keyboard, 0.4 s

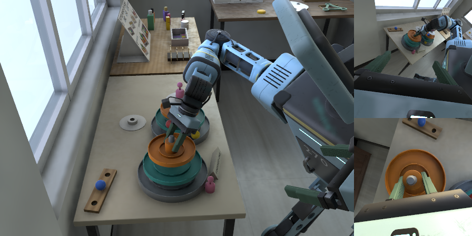R -28 720 850, -42 87 -27, -54 0 84, 43. L 241 438 438, -50 52 69, 72 -20 67, 110. Base. Camera 1649, -1 58 81, 100 1 0

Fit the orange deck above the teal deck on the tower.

R> d1 f14 s1 z17
